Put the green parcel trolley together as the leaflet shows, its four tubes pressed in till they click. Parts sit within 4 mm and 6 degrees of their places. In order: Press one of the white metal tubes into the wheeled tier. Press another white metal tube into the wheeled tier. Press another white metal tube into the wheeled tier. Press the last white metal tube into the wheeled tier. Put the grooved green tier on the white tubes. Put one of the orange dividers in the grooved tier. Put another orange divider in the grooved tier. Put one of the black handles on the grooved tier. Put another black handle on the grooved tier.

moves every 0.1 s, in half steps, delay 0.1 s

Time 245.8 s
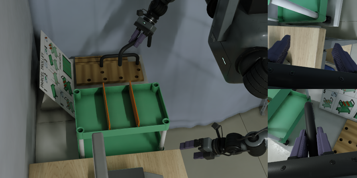C548 R515797588449566444426500567023e599704662 L575836465429566524569572504094e689756469

R534454436499464498500
R533460431500464500500
R532466427500464500500
R532472421498464501500
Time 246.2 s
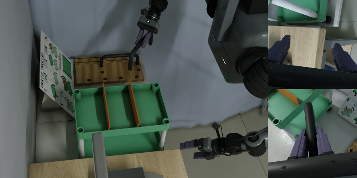C548 R523787574466566433411500545023e598703662 L575836465429566524569572504094e689756469

R533478419498466501500
R533486416499466498500
R534490413499464498500
R533494409500464500500
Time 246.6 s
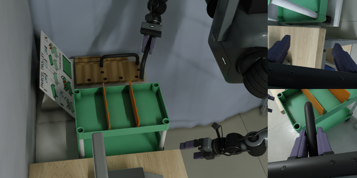C548 R530783557485565426402500520023e586709662 L575836465429566524569572504094e689756469

R532498404500466500500
R534500400500468500500e387554459
R534500400500470500500
R531500403500480500500
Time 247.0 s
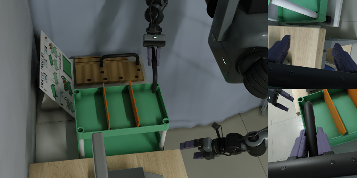C548 R538782535505565424400500493023e563721656 L575836465429566524569572504094e689756469

R529502401500490500500
R529504404
R525504412
R518514438
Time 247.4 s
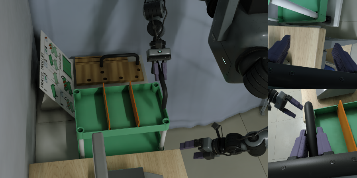C548 R544783514513566426401500483023e542732640 L575836465429566524569572504094e689756469

R510524464
R505518486
hold
hold
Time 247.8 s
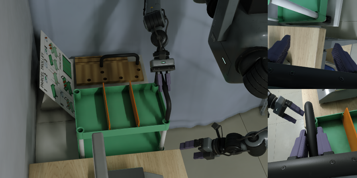C548 R547786504513565425401500483023e535738631 L575836465429566524569572504094e689756469

hold
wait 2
R500502500e497494500
R499506498
R499510498499500498500
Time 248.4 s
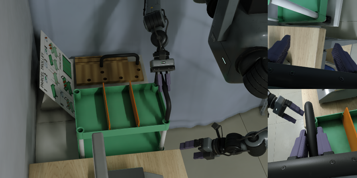C548 R547786504513565425401500483023e535738631 L575836465429566524569572504094e689756469

R502512499
R501512502
R500510500
R500510500
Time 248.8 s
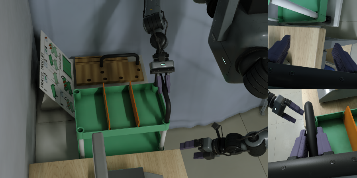C548 R547789504513565425401501483023e535739631 L575836465429566524569572504094e689756469

R500510500
R500512500
R500512500
R500510500
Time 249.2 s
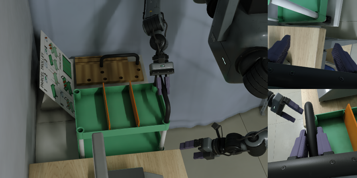C548 R547791504513565425401501483023e536740631 L575836465429566524569572504094e689756469

R500510500
R500508500
R500506500
R500506500
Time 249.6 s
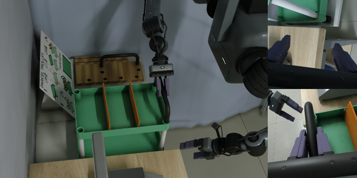C548 R547793504513565425401501483023e536741631 L575836465429566524569572504094e689756469

hold
hold
R501502502500500500517
R500500503
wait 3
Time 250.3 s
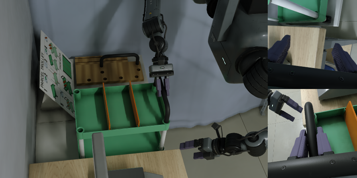C548 R547794504513565425401500483023e537741631 L575836465429566524569572504094e689756469

hold
hold
hold
R497480515
R494460535
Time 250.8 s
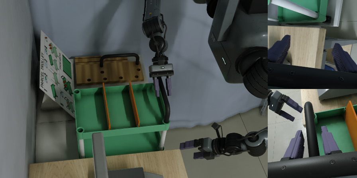C548 R547794504513565425401501483040e537741631 L575836465429566524569572504094e689756469

R489448557
R486448567
R488466550
R493488526500502500500
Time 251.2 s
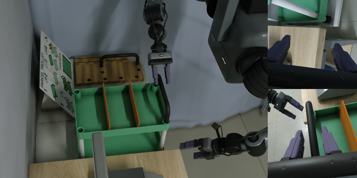C548 R545783516513565425401500483040e544732642 L575836465429566524569572504094e689756469

R495498514500504500500
R495500514500504500500
R494500515
R494500515500504500500
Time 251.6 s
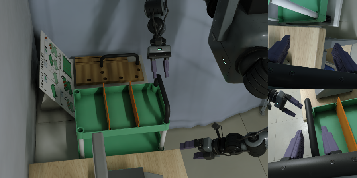C548 R544782520511565425401500485040e548729646 L575836465429566524569572504094e689756469

R495500514e519504511
R497498512e526534507
R495500514500502500500e535550509
R495502514e537560502
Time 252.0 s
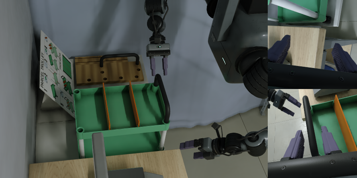C548 R542781523510565425401500487040e553731648 L575836465429566524569572504094e689756469

R499498508500500503500e535578490
R496496511500502503500e542592482
R489500521500508500500e557604473
R485504532502512499500e571618457
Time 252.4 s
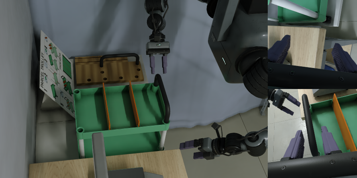C548 R542781526508565424401499489040e561747647 L575836465429566524569572504094e689756469

R484504538502512499500e570616443
R485504539500512500500e560586450
R485504539500512500500e547546473
R484504541503514500500e539514498
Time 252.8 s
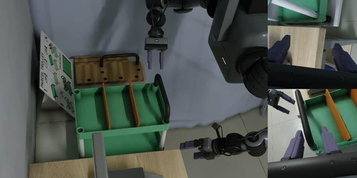C548 R539782533503565424400500496040e577770638 L575836465429566524569572504094e689756469

R476510557503520500500e560474537
R467520581500528500500e589440565
R464530594500534500500e601432561
R460536592501536502500e598460528
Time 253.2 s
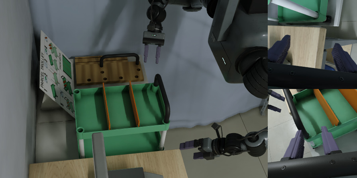C548 R533785547491565425401501513040e590765644 L575836465429566524569572504094e689756469

R461540586501536502500
R464544584500536500500
R466548583500538500500
R464550581501538502500
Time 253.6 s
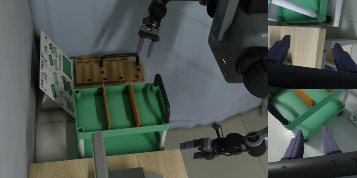C548 R525793567471565430408500539040e610761646 L575836465429566524569572504094e689756469

R466552577500536500500
R465554575500536500500
R466554577500538500500
R468554576500538500500
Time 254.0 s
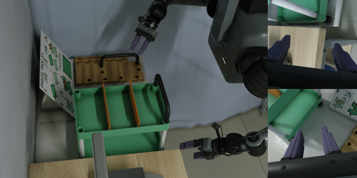C548 R517804585453565441422500562040e622765639 L575836465429566524569572504094e689756469

R466554577503536500500
R466554580503536500500
R466554583500536500500e507528467
R467558584500536500500e498530468
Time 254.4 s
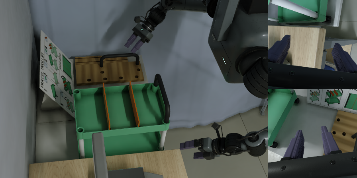C548 R510817602439566457442500581040e627770633 L575836465429566524569572504094e689756469

R465560585500536500500e492528473
R465558585500534500500e484528477
R468560586500534500500
R470566582503532500500
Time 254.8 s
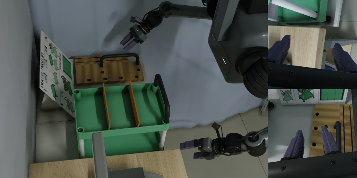C548 R503829621430566474465500594040e625776627 L575836465429566524569572504094e689756469

R475574568503524500500
R481582553500516500500
R486582534500510500500e462522484
R487576515e462522484
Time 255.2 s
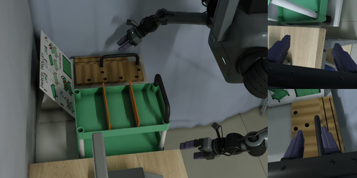C548 R498843635426566487482500598040e618780624 L575836465429566524569572504094e689756469

R487568500e466512496
R487556500e469502509
R491540502e476498511
R494528499e483498508
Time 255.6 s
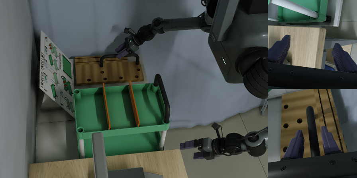C548 R495861639426566489485500599040e610783623 L575836465429566524569572504094e689756469

R498516497e491498505
R499506498
hold
hold
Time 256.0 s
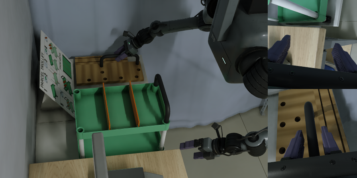C548 R494865638426566489485500599040e608783625 L575836465429566524569572504094e689756469

R500500500500500500460
hold
hold
hold
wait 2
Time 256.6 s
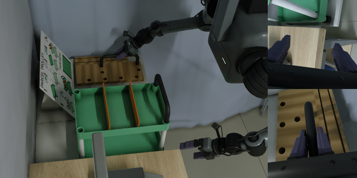C548 R494865639426566489485500599023e608783625 L575836465429566524569572504094e689756469

R500498500
R500478500
R500452500
R497426492500496500500
R491410479500490500500e523478523
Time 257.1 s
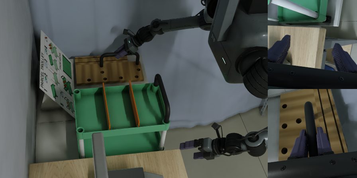C548 R494860638426566489485499599023e610781626 L575836465429566524569572504094e689756469

R482408458500482500500e510480523
R474416437498476501500
R468422423498472501500
R464428419500470500500
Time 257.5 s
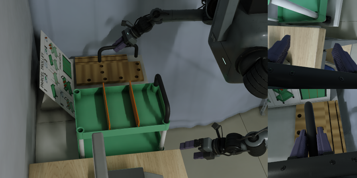C548 R491841630428566480473499596023e613777631 L575836465429566524569572504094e689756469

R465432416500468500500e454486526
R468432416500466500500e446488522
R468430416500466500500
R469430418500466500500
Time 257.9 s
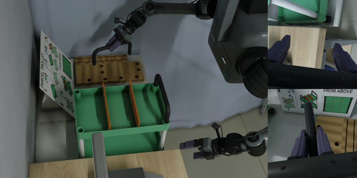C548 R483825611434566464451499587023e603773637 L575836465429566524569572504094e689756469

R469432418499464498500
R469432418499462498500
R469430418498462501500e408478506
R469430418498462501500e405480495
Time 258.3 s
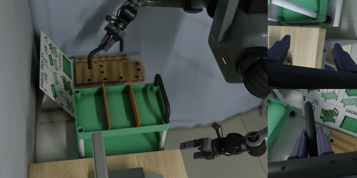C548 R477810593447567448430499571023e586768642 L575836465429566524569572504094e689756469

R470430419500462500500e399476488
R469430418500462500500e399458490
R471434414500464500500e398442493
R475440413500464500500e402438485
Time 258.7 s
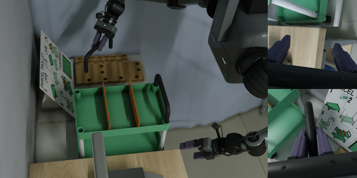C548 R470795575463566435412499548023e565762640 L575836465429566524569572504094e689756469

R479452408500464500500e404444471
R480462399500464500500e408450457
R482472395500466500500e411452448
R486480391500468500500e418452440
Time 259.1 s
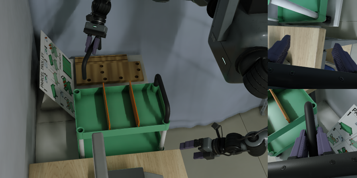C548 R465785554483566427403499523023e544750634 L575836465429566524569572504094e689756469

R489490392500470500500e424452435
R492496392500470500500e431452427
R492500392498472501500e432458416
R492500392498474501500e441460409
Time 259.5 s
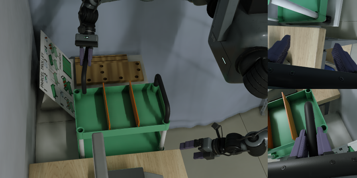C548 R463782531501566425400500499023e526739619 L575836465429566524569572504094e689756469

R490502393500480500500
R488502393501488502500
R489502395
R490504399
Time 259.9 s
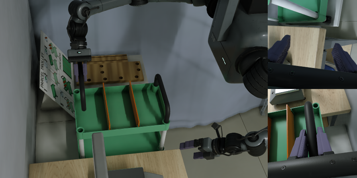C548 R461782510512566426401499484023e516732597 L575836465429566524569572504094e689756469

R491514423
R494524454
R497520480
hold
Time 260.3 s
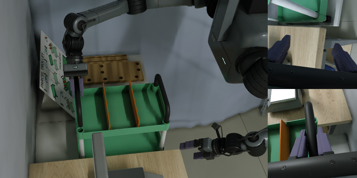C548 R459785490512566426401499483023e513731581 L575836464429566524569572504094e689756469

hold
hold
hold
R500504500
R498510501500500497500
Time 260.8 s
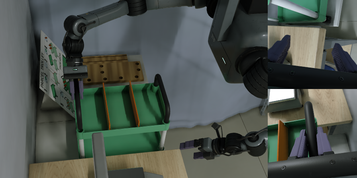C548 R459786489512566426401499483023e513732581 L575836465429566524569572504094e689756469

R498512501
R500508500
R500510500
R500512500
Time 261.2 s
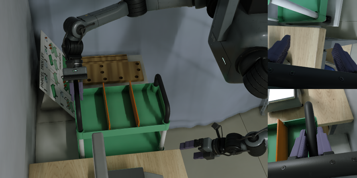C548 R459789489513566426401500483023e513732579 L575836465429566524569572504094e689756469

R500512500
R500510500
R501512502
R501512502
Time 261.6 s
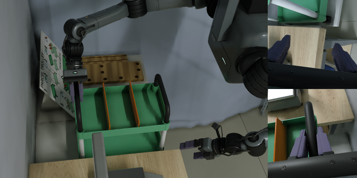C548 R459791489513566426401500483023e513733579 L575836465429566524569572504094e689756469

R500510500
R500510500
R500508500
R500508500
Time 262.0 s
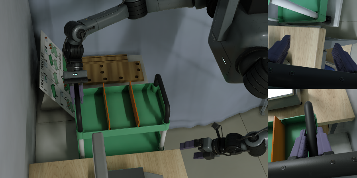C548 R459793489513566426401500483023e514734578 L575836465429566524569572504094e689756469

hold
hold
R501504502501500502517
R500502503
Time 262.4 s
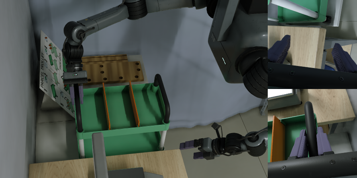C548 R459794489513566426401500483023e514734578 L575836465429566524569572504094e689756469

hold
R498500501
hold
hold
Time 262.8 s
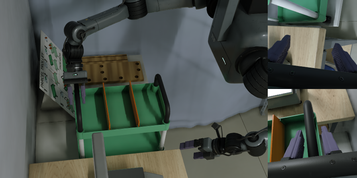C548 R459794490512567426401500483040e514734578 L575836465429566524569572504094e689756469

hold
hold
hold
R497482512
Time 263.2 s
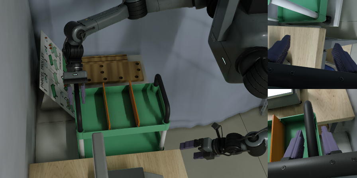C548 R458794489512567426401500483040e514734578 L575836465429566524569572504094e689756469

R495464529
R494450551
R496448564
R502464577500508500500
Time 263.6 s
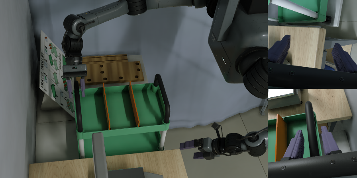C548 R458787495512567426401499483040e513731584 L575836465429566524569572504094e689756469

R505484585499516498500
R508498585499524498500
R506500576500530500500
R507504571500532500500
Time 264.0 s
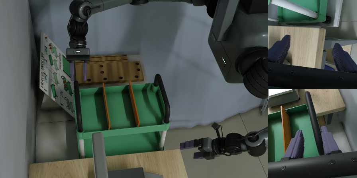C548 R458782513504566425400500495040e518734605 L575836465429566524569572504094e689756469

R505504568499532498500e552530576
R505504568499532498500
R504504570498532501500
R505504572498532501500
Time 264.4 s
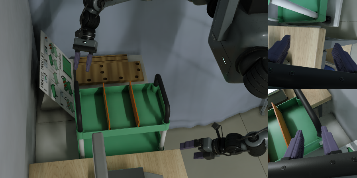C548 R459783528486567427402500519040e529740623 L575836465429566524569572504094e689756469

R507504571500530500500
R506502559500522500500
R503502546500516500500
R501502524
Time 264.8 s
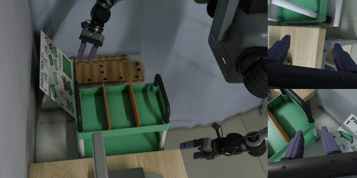C548 R461784543470566431408500540040e541740636 L575836465429566524569572504094e689756469

hold
hold
hold
hold
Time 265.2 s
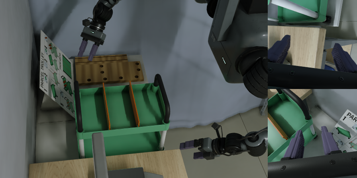C548 R461784546467566433410500543040e543740638 L575836465429566524569572504094e689756469

hold
hold
hold
hold
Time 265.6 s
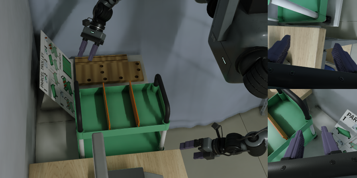C548 R461784547467566433410500543040e543740638 L575836465429566524569572504094e689756469

hold
hold
hold
hold
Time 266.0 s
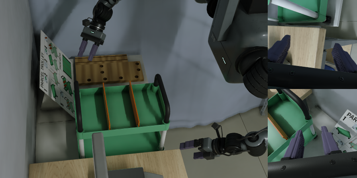C548 R461784547467566433410500543040e543740638 L575836465429566524569572504094e689756469

done
